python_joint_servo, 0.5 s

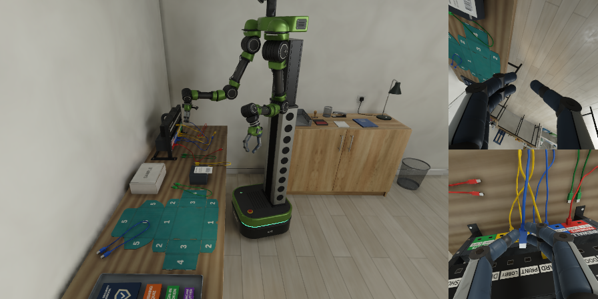R joints -5 20 78 -37 -105 -73, 593 -238 991, 12 3 -99, 30 95 7, 8, tips 0 -14 145, 12 10 146, -12 11 147. L joints 33 -23 128 -28 -111 -35, 282 428 1020, 33 34 -88, -94 6 -33, 22, tips 0 20 146, 12 -19 147, -12 -19 147. Torso joints 805. Base. Camera 734 1659 1706, -20 -86 -46, -97 23 -1
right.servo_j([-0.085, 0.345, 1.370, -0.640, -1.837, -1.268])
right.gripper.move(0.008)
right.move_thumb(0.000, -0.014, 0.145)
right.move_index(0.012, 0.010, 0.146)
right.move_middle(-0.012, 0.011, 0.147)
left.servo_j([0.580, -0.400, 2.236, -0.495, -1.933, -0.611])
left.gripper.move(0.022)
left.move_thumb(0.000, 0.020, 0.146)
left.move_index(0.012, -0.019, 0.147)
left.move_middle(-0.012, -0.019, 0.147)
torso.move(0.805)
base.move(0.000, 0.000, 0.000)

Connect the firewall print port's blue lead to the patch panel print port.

right.servo_j([-0.093, 0.423, 1.211, -0.698, -1.747, -1.339])
right.gripper.move(0.000)
right.move_thumb(0.000, -0.006, 0.142)
right.move_index(0.012, 0.004, 0.144)
right.move_middle(-0.012, 0.003, 0.144)
